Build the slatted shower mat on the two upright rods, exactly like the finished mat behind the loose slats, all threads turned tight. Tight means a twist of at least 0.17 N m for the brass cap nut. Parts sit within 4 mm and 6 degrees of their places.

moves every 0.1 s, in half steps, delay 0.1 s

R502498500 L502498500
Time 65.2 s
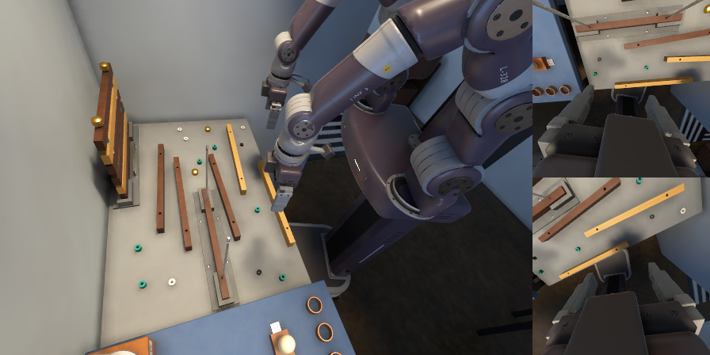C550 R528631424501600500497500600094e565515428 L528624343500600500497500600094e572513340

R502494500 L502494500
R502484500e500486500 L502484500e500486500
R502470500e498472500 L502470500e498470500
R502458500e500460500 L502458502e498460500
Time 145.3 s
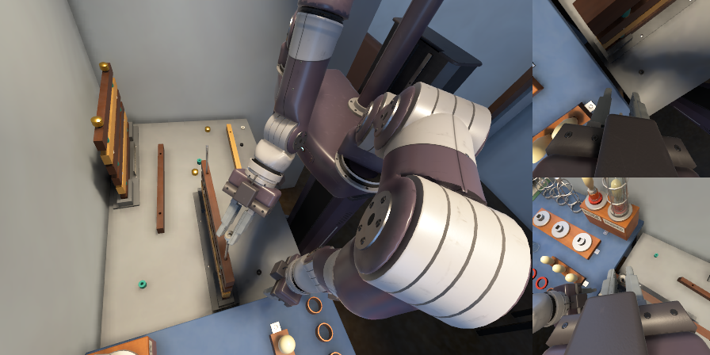C550 R502618306465575444415500553018e528513371 L534663296479597511546500589035e538540273

R502512502
R502524502
R501540504
R501554504
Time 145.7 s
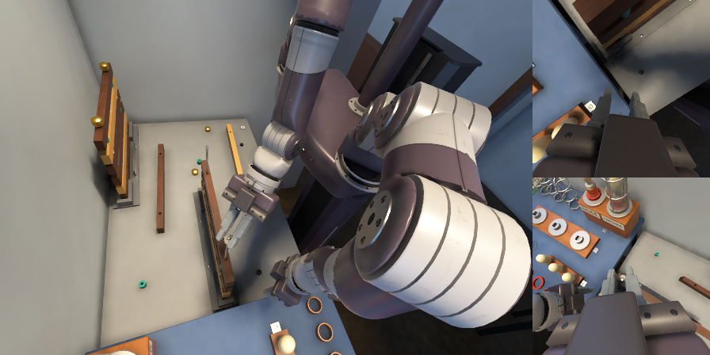C550 R502623306465576445415499553018e528516369 L534662296479597511546500589035e538540273

R502566502
R501570504
R501568504
R501560504
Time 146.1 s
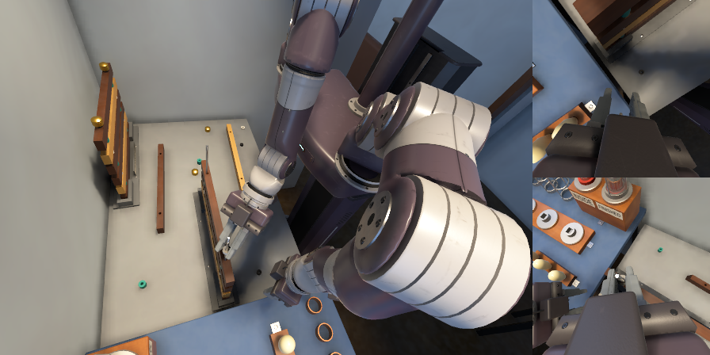C550 R502638306465576445415499553018e527527363 L534663296479597511546500589035e538540273

R501550504
R501532504
R503516505498500498516
R504506503
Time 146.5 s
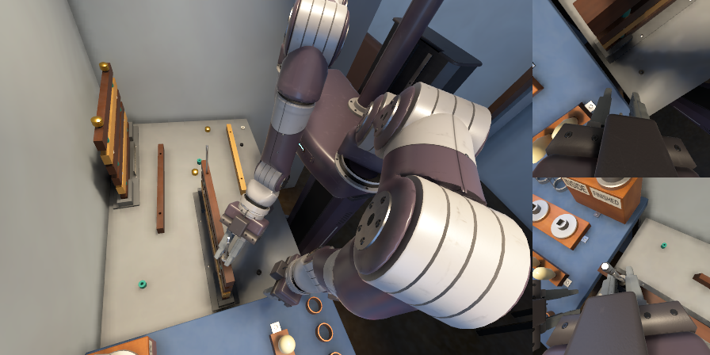C550 R502647306465575444415500553020e526538359 L534663296479597511546500589035e538540273

R500500502500500500500
hold
hold
R502498502
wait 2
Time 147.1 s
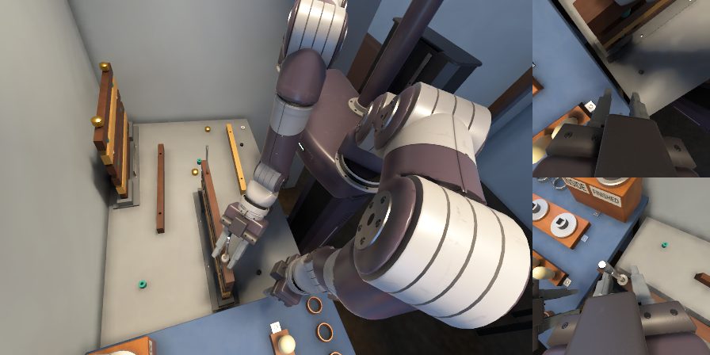C550 R502648306465575444415500553034e526538359 L534663296479597511546500589035e538540273

hold
hold
R502498502
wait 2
R510492514
R517486526
R519484535
R521486541502500500500
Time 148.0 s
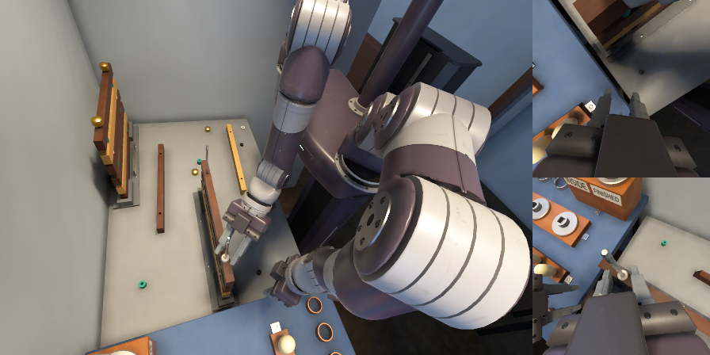C550 R504646309465575444415500553034e527536359 L533663296479597511546500589035e538540273

R507488551506504499500
R491494567510506497500
R478498586515510496500
R470500601519516496500
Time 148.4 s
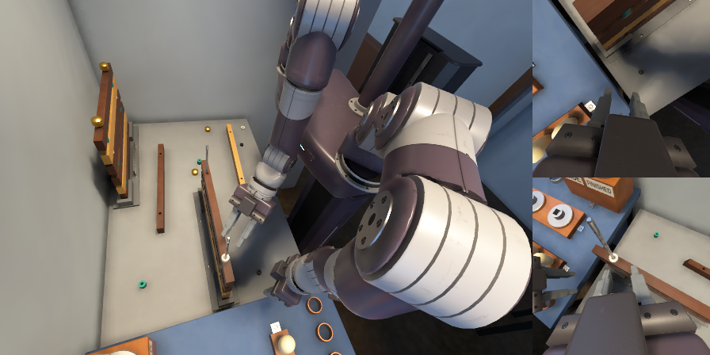C550 R505644320465578448416499555034e527531362 L534663296479597511546500589035e538540273

R467500609517522494500
R467500611515526494500
R469502609515530494500
R469502605513534494500
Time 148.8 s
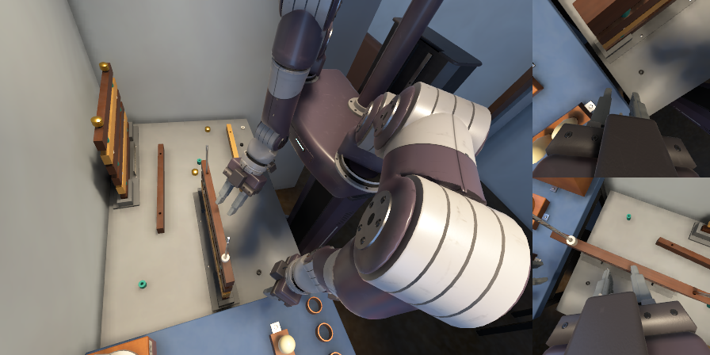C550 R498644343462585464425495566034e521526367 L534663296479597511546500589035e538540273

R470502599509536493500
R473504593509536493500
R474504589507536495500
R474504585506538497500
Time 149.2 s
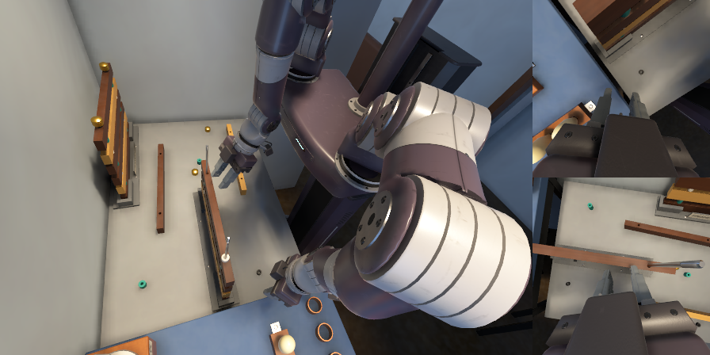C550 R492645364460589481444493583034e513524372 L534663296479597511546500589035e538540273

R476504586506538497500
R476504584504538499500
R479506580504536499500
R479506580504536499500
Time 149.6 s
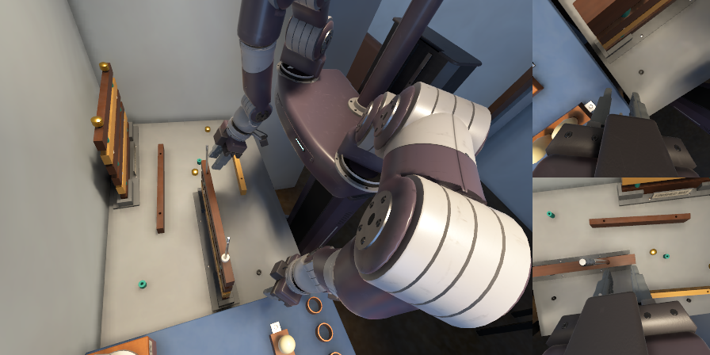C550 R486646382459591495469491595034e505525378 L534663296479597511546500589035e538540273

R477508580504538501500
R479510578504538503500
R480510576501538504500
R480512576501538504500
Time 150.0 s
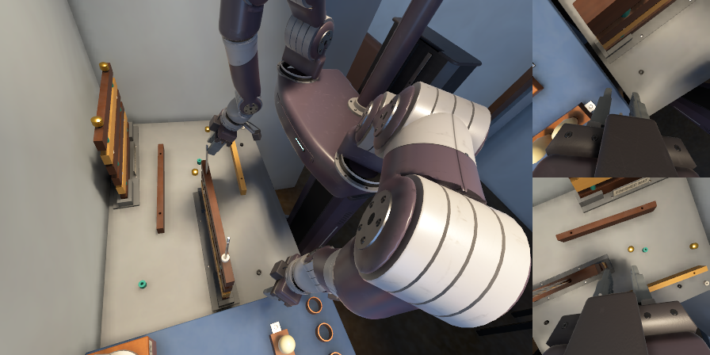C550 R481648399460591509496488599034e495528384 L534663296479597511546500589035e538540273

R481516576501538504500
R483518576501536504500
R483522578501536506500
R487528579503538506500
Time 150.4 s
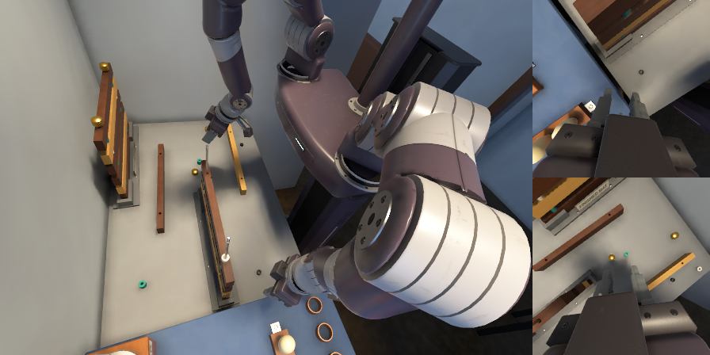C550 R477651415461590521524488596034e485533394 L534663296479597511546500589035e538540273

R491534582503538506500
R497538584503536508500
R508544588503536508500
R518550591505536507500
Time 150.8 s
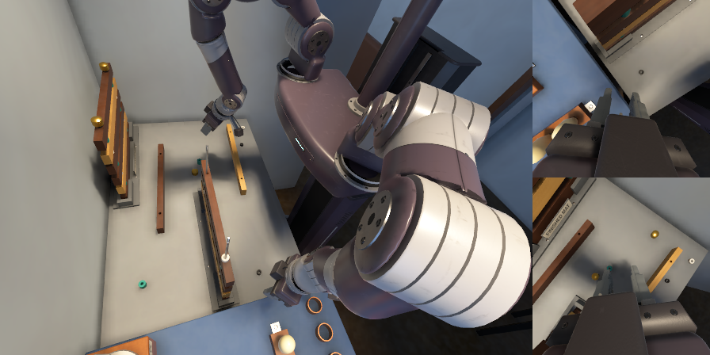C550 R475659432465588533550488586034e476542407 L534663296479597511546500589035e538540273

R532552593507536507500
R544550591507536507500
R553544588505536509500
R557538585505536509500
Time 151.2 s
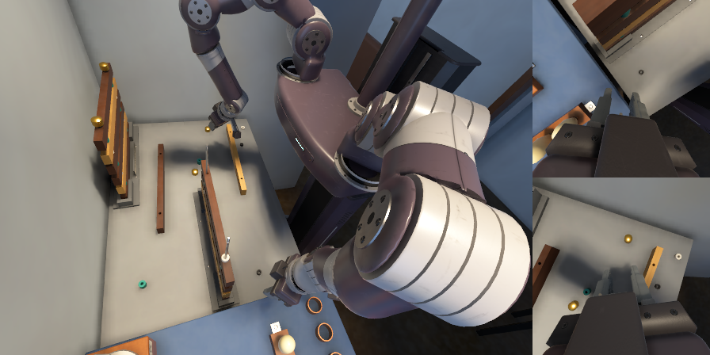C550 R481670452471584545572488568034e471558423 L533662296479597511546500589035e538540273

R556532578507536509500
R555528572507536509500
R556524566505536509500
R554522564505536509500
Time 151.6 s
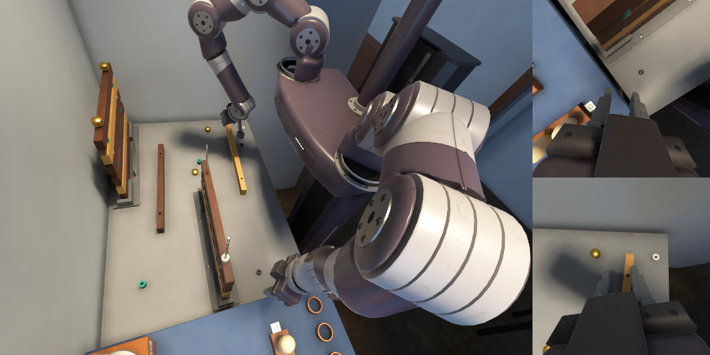C550 R492677469479581555588491546034e474570443 L534662296479597511546500589035e538540273

R550522561505536509500
R549522557505534509500
R546520551505532507500
R539518542505528507500
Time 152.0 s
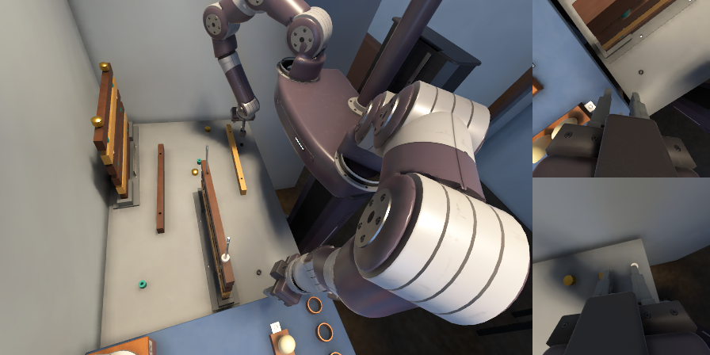C550 R504683484491578562598497518034e483578464 L534662296479597511546500589035e538540273

R526514530505518505500
R514512518504510503500
R507506509502506502500
hold
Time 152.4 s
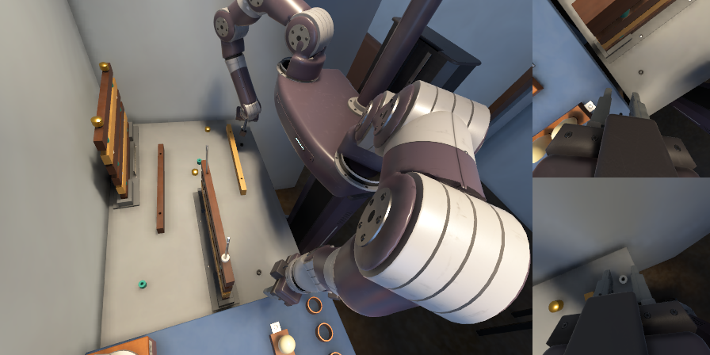C550 R509686489496575565600500506034e487581468 L534662296479597511546500589035e538540273

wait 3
R500500500
hold
R500500498
hold
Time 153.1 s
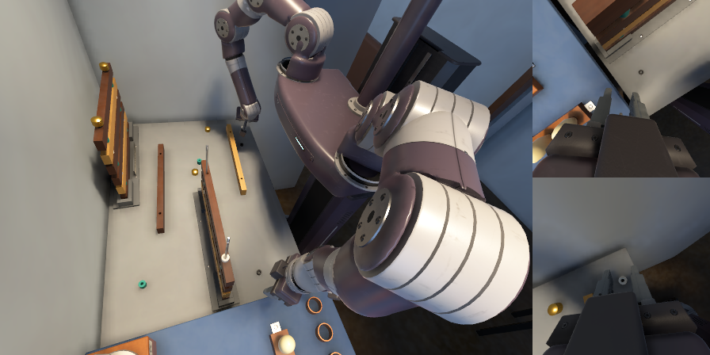C550 R509686489497575566600500505034e487581469 L534662296479597511546500589035e538540273

hold
hold
R499518504
R497536508
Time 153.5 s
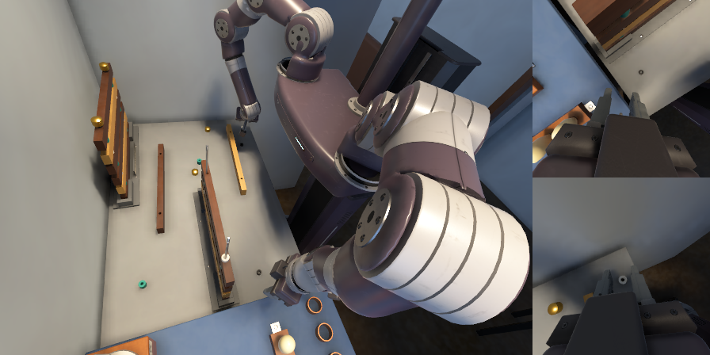C550 R509687489496575566600500505034e487581468 L534662296479597511546500589035e538540273

R497540506
R499538504
R500528502
R500514500
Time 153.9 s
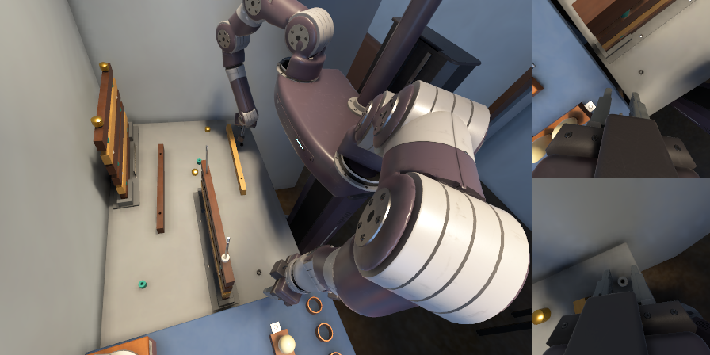C550 R508696491497575566600500505034e489589468 L533662296479597511546500589035e538540273

R502506498
hold
hold
R500498500500500500479
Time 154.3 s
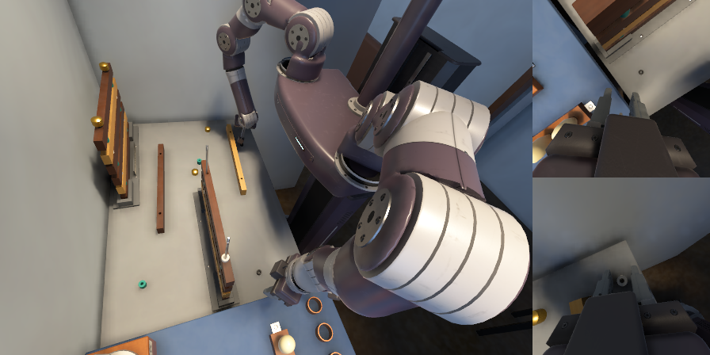C550 R508697490497575566600500505034e489591468 L534662296479597511546500589035e538540273

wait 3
R502498500500500500494
hold
hold
R500486500
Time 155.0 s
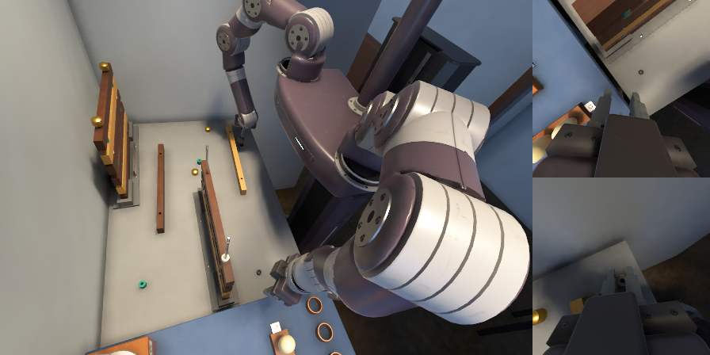C550 R508697490497575566600500505018e489590468 L534662296479597511546500589035e538540273

R500468500
R502448500498500500500
R501432496498498498500
R493424477497490490500e457432478
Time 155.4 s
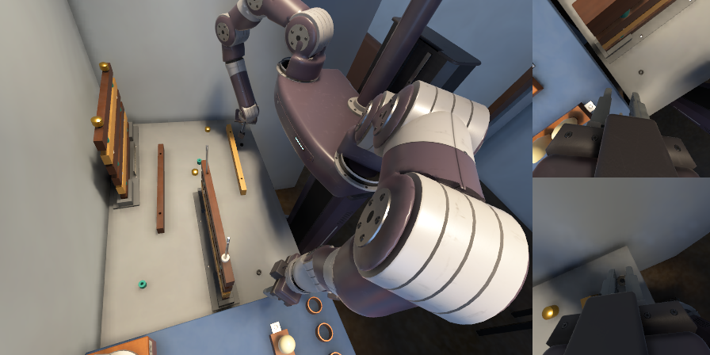C550 R508686490497576565600499506018e487580469 L533662296479597511546500589035e538540273

R484422455498484482500
R480426439501480476500
R478432428506478473500
R474434424511480475500
